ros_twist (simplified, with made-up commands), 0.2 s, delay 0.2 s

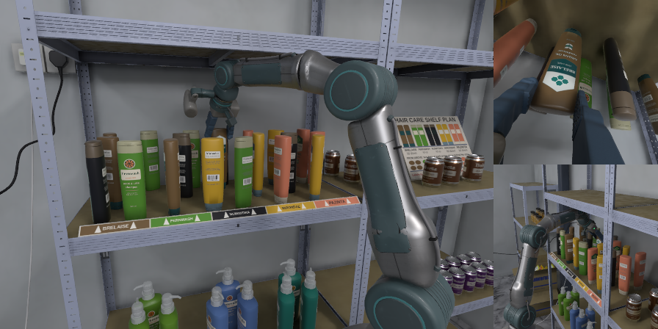R 642 264 1224, 64 15 -75, -15 99 7, 62. Base. Camera -294 428 1333, 93 -30 -22, -30 -95 1

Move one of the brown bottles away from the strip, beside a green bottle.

twist: {linear: {x: 0.049, y: 0.016, z: 0.004}, angular: {x: -0.01, y: -0.01, z: -0.69}}
gripper: {position: 0.054}
cmd_vel: {linear: {x: 0.000, y: 0.000}, angular: {z: 0.00}}
